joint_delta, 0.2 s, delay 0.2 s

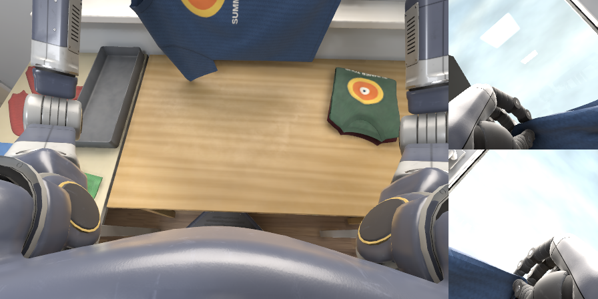R joints 39 72 -45 71 28 -33 21, 765 -311 505, 82 0 -58, 58 0 82, 0, tips 19 49 120, 23 62 126, 4 55 124, -12 54 122, -28 56 109. L joints 35 69 -39 71 26 -34 16, 768 302 505, 81 0 -58, -58 1 -81, 0, tips 20 -49 120, 26 -62 126, 3 -55 124, -13 -53 122, -28 -54 109. Torso joints 612. Base. Head 3 66. Camera 95 3 690, 41 2 -91, 5 -100 0

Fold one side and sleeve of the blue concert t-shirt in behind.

R476525520462491536500500t501524485i497476490m501494497r500500500l500500500 L480527517461494544497500t500476485i494524490m501507496r500500500l500500500 B500500500
